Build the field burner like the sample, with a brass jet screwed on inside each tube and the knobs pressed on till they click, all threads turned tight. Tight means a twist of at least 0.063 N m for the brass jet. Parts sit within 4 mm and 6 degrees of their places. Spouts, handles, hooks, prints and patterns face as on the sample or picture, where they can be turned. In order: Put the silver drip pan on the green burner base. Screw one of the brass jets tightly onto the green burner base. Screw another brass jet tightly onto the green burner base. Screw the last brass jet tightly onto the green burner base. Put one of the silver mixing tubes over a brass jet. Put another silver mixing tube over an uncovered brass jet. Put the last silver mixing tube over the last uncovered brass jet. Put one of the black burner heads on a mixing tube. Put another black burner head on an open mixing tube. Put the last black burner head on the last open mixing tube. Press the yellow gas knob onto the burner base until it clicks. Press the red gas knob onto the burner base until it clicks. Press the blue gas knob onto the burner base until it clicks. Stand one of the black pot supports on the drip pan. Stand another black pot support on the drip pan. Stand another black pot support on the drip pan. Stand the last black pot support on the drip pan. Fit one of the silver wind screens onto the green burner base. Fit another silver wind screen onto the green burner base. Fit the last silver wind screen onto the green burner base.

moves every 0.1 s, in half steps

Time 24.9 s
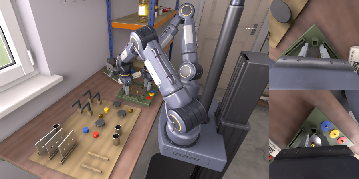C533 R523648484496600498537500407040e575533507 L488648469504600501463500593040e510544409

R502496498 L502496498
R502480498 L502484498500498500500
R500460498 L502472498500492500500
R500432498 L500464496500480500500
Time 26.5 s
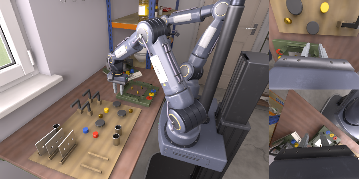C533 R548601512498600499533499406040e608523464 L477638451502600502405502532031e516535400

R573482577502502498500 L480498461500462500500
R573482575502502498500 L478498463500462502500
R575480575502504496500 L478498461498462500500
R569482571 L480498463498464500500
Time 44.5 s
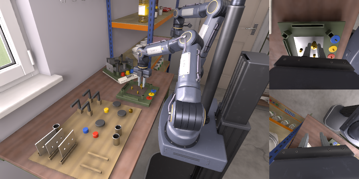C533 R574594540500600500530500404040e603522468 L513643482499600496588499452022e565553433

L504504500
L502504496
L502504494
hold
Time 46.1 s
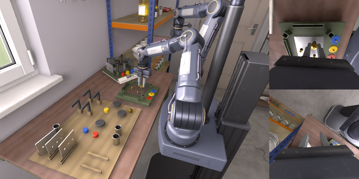C533 R574594540500600500530500404040e603522468 L513643482498600498588500452022e565552432

L502508494496500500500
L502508494498500502500
L502506492
L501504488
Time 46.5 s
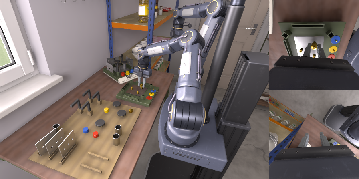C533 R574595540500600500530500404040e603522468 L513643482498600498588501452022e565552432

L503502486
L501502484
L501504482
L499506486
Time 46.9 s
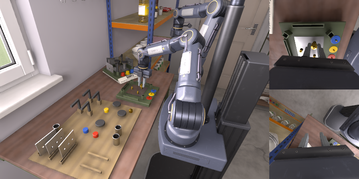C533 R574595540500600500530500404040e603522468 L513643482497600499588502452022e566552432

L500506490
L498506494
L498506498
L498506502
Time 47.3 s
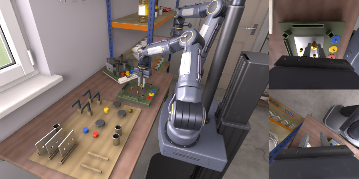C533 R574594539500600500530500404040e603522468 L513643482498600497588501452022e565552432

L498506502498500500500
L500506504
L500506502500502500500
L502504500
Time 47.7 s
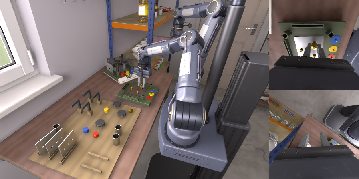C533 R574594539500600500530500404040e603522468 L513643482498600496587500451022e565553433

L500504500
L498504502
hold
L496504502
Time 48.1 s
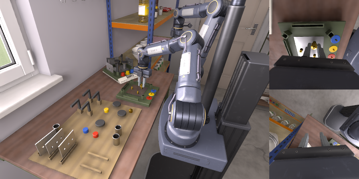C533 R574594540500600500530500404040e603522468 L513643482498600496587500451022e565553433

L494504502
L492504504
L490504504
L488504507
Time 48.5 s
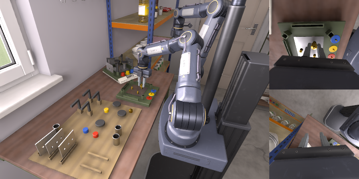C533 R575594539500600500530500404040e603522468 L513643482499600496587499451022e564553433

L490502504
L492500502
L496498498
L498498496
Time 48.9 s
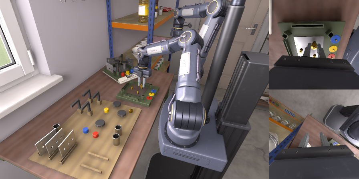C533 R574595540500600500530500404040e603522468 L513643482499600496587499451022e564553433

L500500494
L500502492
L500506492
hold
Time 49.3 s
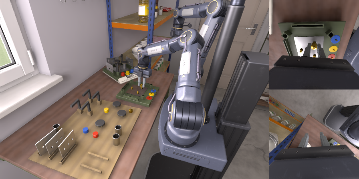C533 R574594540500600500530500404040e603522468 L513643482498600497587500451022e565552432

L502506494
L502506496
L502506498
L502504498500502500500
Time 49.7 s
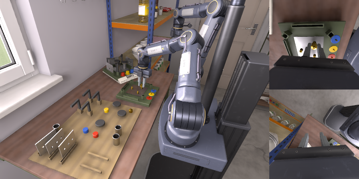C533 R574594540500600500530500404040e603522468 L513643482498600497587500451022e565552432

hold
L500506500
L502506502
L502504502
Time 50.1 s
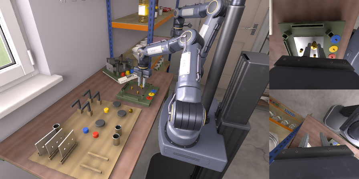C533 R574594539500600500530500404040e603522468 L513643482498600497587500450022e565552433

L504504504
L504504506
L506504508
L508504510
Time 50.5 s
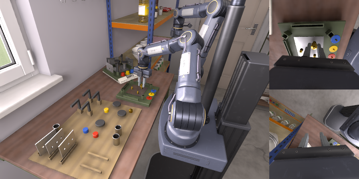C533 R574594539500600500530500404040e603522468 L513643482498600496587500450022e565553433

L508504508
L508504504
L506504500
L506504498
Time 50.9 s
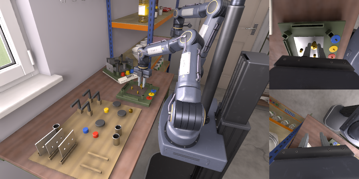C533 R574595540500600500530500404040e603522468 L513643482497600496587500450022e565553433

L504504496
L502504494
L500504494500500500500
hold
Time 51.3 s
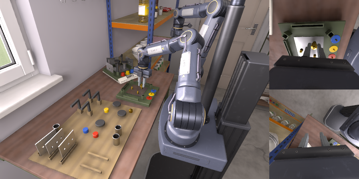C533 R574595540500600500530500404040e603522468 L513643482498600497587501450022e565552432

L498504494
L500504494
L502506494
L502506492
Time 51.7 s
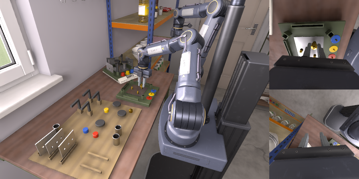C533 R574594540500600500530500404040e603522468 L513643482498600497587501450022e565552432

L502504490
L501504488
L501506488498498500500
L499506486498500500500
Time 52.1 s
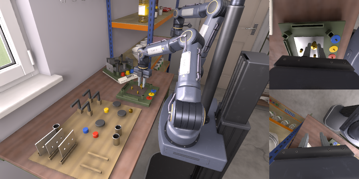C533 R574595540500600500530500404040e603522468 L513643482498600498586501450022e565552432

L499504488
L500502490498502500500
L500498494
L500500498
